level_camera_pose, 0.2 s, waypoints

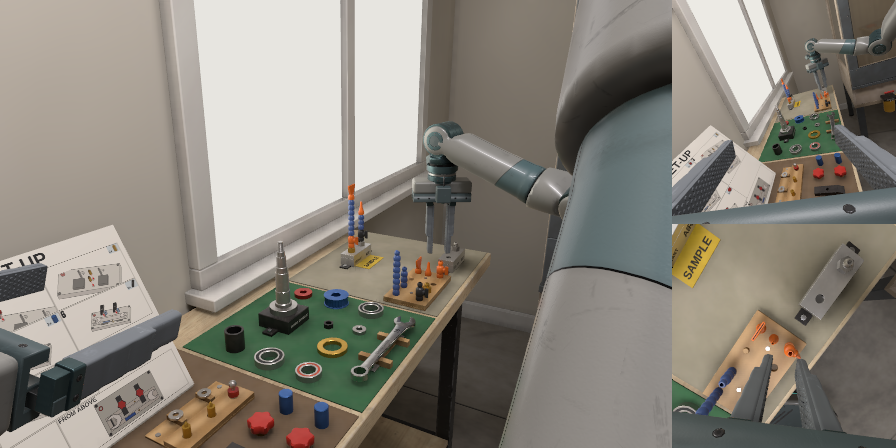R 239 430 1119, 1 100 1, 100 -1 -6, 30. L -208 196 388, 25 22 94, 94 19 -29, 128. Base. Camera 525, 0 31 95, 100 1 0
R560608530501600501600499494030 L448549347525522594594519471128 B500500500

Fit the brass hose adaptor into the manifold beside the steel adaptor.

R555611521500600500590500545030 L448549347525522594594520471128
